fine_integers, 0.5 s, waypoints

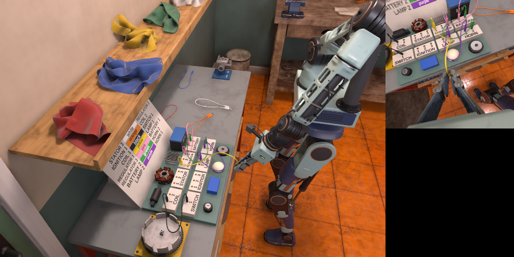R 280 370 896, 51 -8 -86, -11 -99 3, 8. Base. Camera 244 1104 1721, 21 -72 -66, -97 -25 -3
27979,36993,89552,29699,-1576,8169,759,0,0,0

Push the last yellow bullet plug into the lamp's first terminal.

39615,35189,96044,30007,-485,8339,0,-2,2,0
